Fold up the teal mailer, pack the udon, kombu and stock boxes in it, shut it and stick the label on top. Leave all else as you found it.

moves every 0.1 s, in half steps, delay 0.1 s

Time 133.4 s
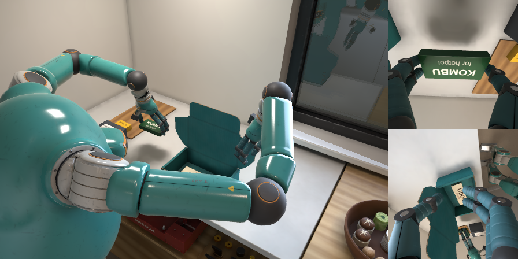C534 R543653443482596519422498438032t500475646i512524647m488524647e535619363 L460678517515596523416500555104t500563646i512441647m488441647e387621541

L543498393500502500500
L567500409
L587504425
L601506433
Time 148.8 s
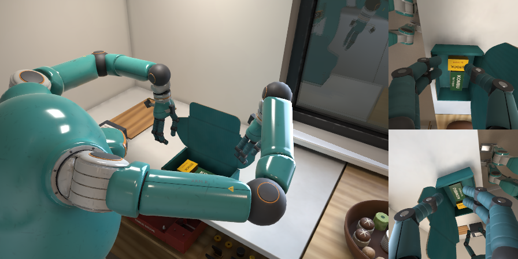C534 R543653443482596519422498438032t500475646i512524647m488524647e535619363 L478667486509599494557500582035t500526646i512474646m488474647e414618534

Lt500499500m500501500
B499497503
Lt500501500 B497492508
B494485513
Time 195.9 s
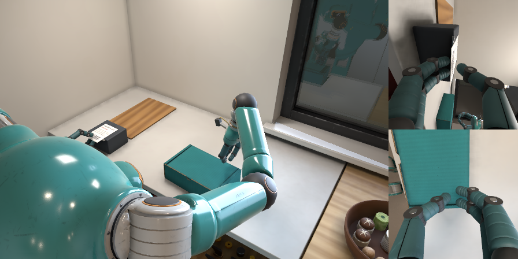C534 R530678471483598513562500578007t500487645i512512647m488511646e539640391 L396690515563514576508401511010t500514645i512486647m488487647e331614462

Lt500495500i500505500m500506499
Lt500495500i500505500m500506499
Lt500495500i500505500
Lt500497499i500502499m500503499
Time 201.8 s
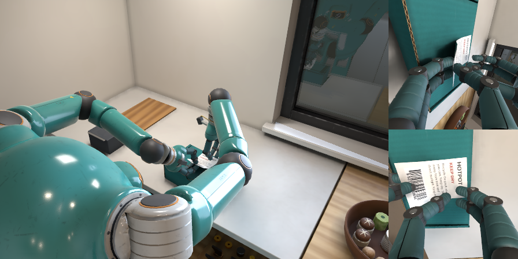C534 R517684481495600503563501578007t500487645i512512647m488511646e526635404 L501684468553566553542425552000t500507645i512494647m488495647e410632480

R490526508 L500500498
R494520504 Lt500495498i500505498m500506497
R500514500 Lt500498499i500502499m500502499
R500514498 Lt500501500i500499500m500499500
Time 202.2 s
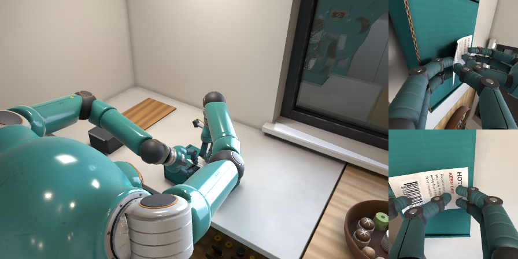C534 R515688483496600503562500578007t500488645i512512647m488511646e521635407 L501684468553566553542425552000t500508645i512494647m488495647e410632479

Rt500498501m500501501 Lt500502500i500498500m500498500
Lt500503500i500497500m500496500
Lt500504500i500496500m500495500
Rt500497501m500502501 Lt500506500i500492500m500491500
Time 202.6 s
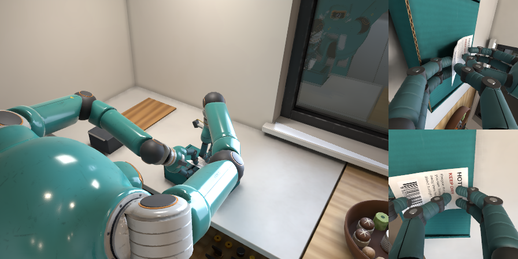C534 R515688483496600503562500578006t500488645i512512647m488511646e521635407 L501684467553567553542426552002t500510645i512491647m488492647e410632479

Li500493499m500491499
Li500497500m500493499
Rt500497502m500503502 Lm500495499
Rt500496502 Lt500501500i500501500m500497499
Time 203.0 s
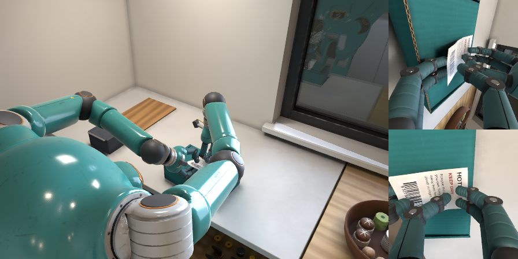C534 R515688483496600503562500578007t500488645i512512646m488511646e521635407 L501684468553566553542425552015t500515646i512483647m488484647e410632479

hold
R500512498 Li500502499m500499499
Rm500504502
Li500503499
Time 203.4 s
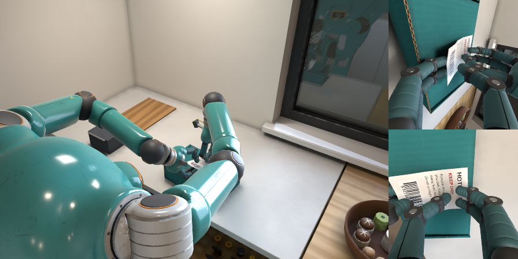C534 R515688483496600503562500578006t500488645i512512647m488511646e521635407 L501684468553566553542425552016t500516646i512484647m488483646e410632479

Rt500495502m500504503 Lm500502501
Rm500505503
hold
Lm500502500
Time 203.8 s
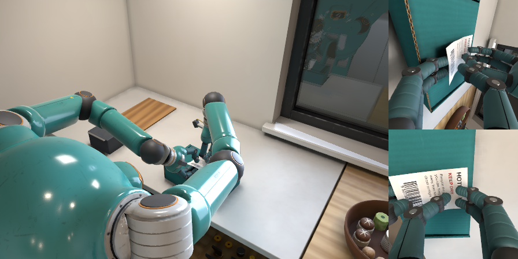C534 R515688483497600503562500578007t500488645i512512647m488510646e521635407 L501684467553566552542425552014t500516646i512486647m488484647e410632479

Rt500495502m500506503
hold
Rm500507503 Li500499500
hold
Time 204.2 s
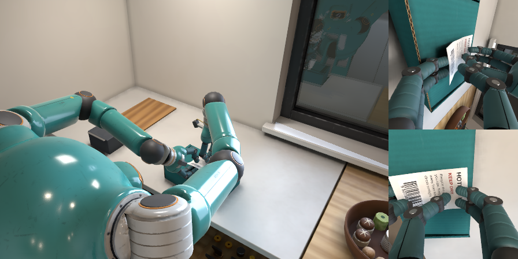C534 R515688483497600503562500578007t500487645i512512647m488510646e521635407 L501684467553566552542425552013t500516646i512486646m488485647e410632479

Rm500508503 L498498500
R500510498 L496498496
R500510500t500496501m500508503 L490496488498500500500
Rm500508503 L480490480
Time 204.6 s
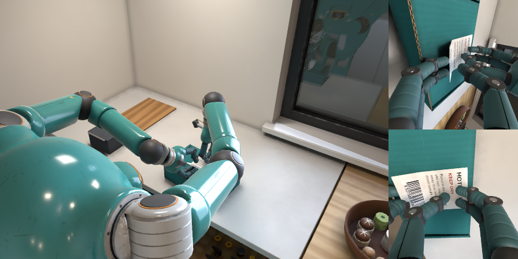C534 R515688483497600503562500578009t500486646i512512647m488511646e521635407 L500683466553566552542426552014t500516646i512485646m488485646e410632480

Rt500494501i500502500m500512503 L468484484494502502500
L456478507486504506500
R500504498i500502500m500513503 L446472531476506508500
R500494496t500496500m500513503 L441470549472506510500
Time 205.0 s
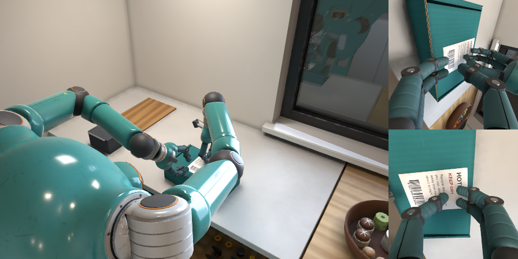C534 R515688483496600503562500578014t500482646i512514647m488512646e521635407 L492679465552572546545431556014t500516646i512485646m488485646e405629482

R492488488t500500499 L439470561470506512500t500507500i500493500m500493500
R476488466t500503499m500505501 L441474573470506514500t500513500i500487500m500487500
R467498454t500504499m500495498 L441478581472506512500
R476512466m500492498 L443482583472506512500
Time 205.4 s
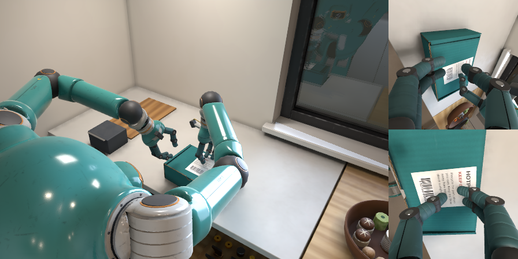C534 R511686478496600503562500578020t500482646i512514647m488523649e524638404 L479673479547584527553449567031t500525646i512477647m488477647e384615486

R490518486m500493498 L447484577474504512500
R498518498m500496499 L459488560478504510500
R500514500 L472492538486504506500
Rm500499500 L486496518
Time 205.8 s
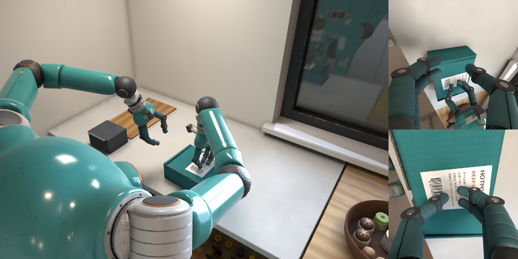C534 R509688475496600503563500578014t500484645i512514647m488516646e525643401 L469670492542590512558463572039t500529646i512472647m488472647e371607484

R498504498 L496502504498500502500
R496492496m500499501
R490484488
R478484470e516510484
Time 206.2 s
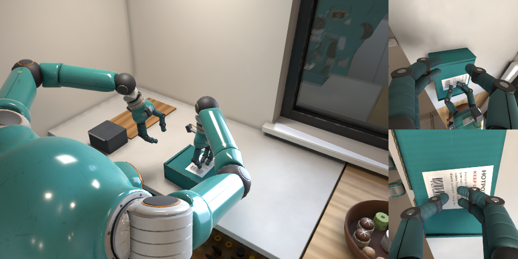C534 R509687475496600503563500578014t500484645i512514647m488515647e525643401 L468670494541591509559466573040t500529646i512472647m488472647e370607484

R470498460e522512478
R478514470e518508482
R490522488e508506490
R498520496
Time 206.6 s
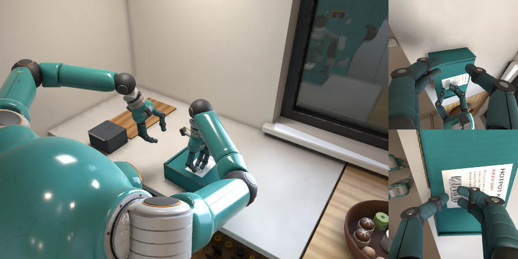C534 R504688468496600503563500578014t500484645i512514647m488514647e529645397 L468669494541591510559466573040t500529646i512472647m488472647e370607484

R500512500
Rm500501500
R498506498t500499500i500502500m500504501
R500494496
R504480492i500502500m500504501e514490496
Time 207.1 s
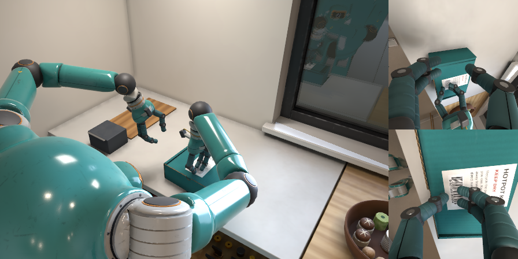C534 R504689468496600503563500578014t500484645i512515647m488514646e529645397 L468670494541591509559466573040t500529646i512472647m488472647e370607484

R516464484504500500500t500499500e538474486
R534458470510500500500t500493500i500507500m500506500e560472463
R555464449514498502500t500488500i500512500m500511500e573490433
R571470437518498504500i500510500m500509500
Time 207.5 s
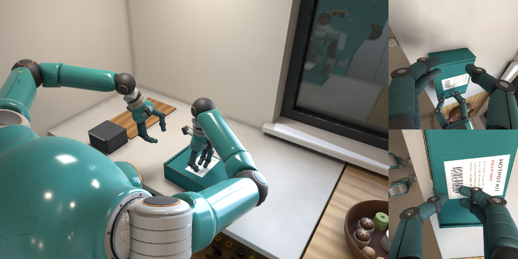C534 R507682465496600507563497578020t500481645i512518647m488519647e537641393 L468669495541591509559466573040t500529646i512472647m488472647e370607484

R579474431520498502500
R581472431522498502500
R579472433522498502500
R571474439520498502500
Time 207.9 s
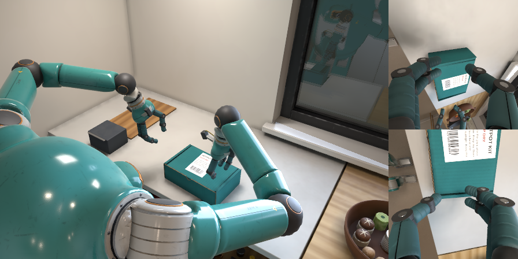C534 R524675451495597522562485577039t500471645i512528647m488527647e552643372 L468670494541591509559466573040t500529646i512472647m488472647e370607484

R557480451514498500500
R538488468508500500500
R518494486504500500500
hold
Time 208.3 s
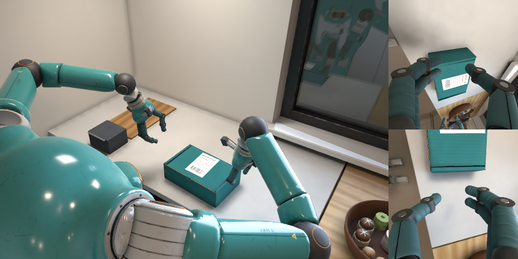C534 R536671440495594534561476576040t500471645i512528647m488528647e559642354 L468669494541591509559466573040t500529646i512472647m488472647e370607484

hold
hold
hold
hold
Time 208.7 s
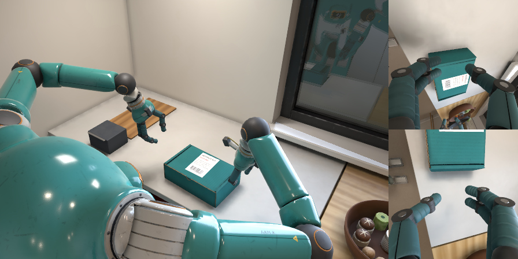C534 R537670440494594534561476576040t500471645i512528647m488528647e560642353 L468670494541591509559466573040t500529646i512472647m488472647e370607484

hold
hold
hold
hold
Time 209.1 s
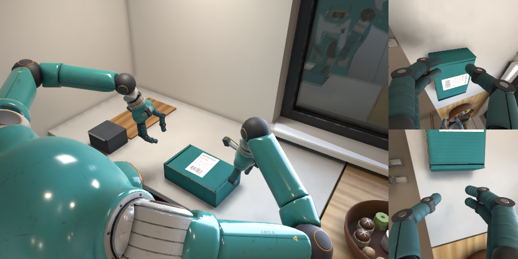C534 R537670440494594534561476576040t500471645i512528647m488528647e560642353 L468670494541591509559466573040t500529646i512472647m488472647e370607484

done
